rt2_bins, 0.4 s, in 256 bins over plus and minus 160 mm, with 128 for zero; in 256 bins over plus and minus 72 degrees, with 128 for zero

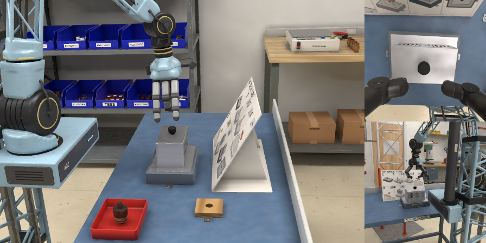R 430 259 1035, 9 -2 -100, 3 -100 2, 44, tips 0 -35 158, 30 111 168, 0 32 160, -30 110 168. Camera 684 -1120 1520, -15 92 -36, 99 14 -4

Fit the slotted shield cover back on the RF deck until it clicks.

0 129 128 146 128 128 128 140 128 123 138 128 135 123 128 134 139 128 135 123
